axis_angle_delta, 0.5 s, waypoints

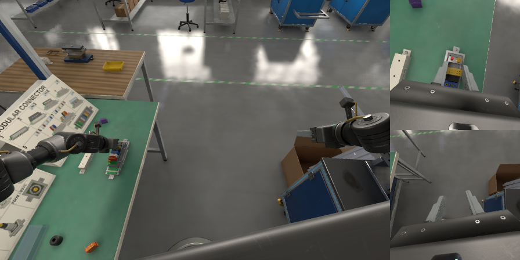R 411 -479 342, 62 0 -79, -1 -100 0, 50. L 683 294 92, 54 -14 -83, -25 -97 0, 33. Base. Head -11 52. Camera 124 -15 828, 61 -12 -79, -19 -98 0

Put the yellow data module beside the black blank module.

right position: 0.0 -0.1 -0.1
left position: -0.1 0.0 -1.0; rotation: 0.50 -0.77 -0.39 0.1; gripper: 0.0
base: 0.0 0.0 0.0
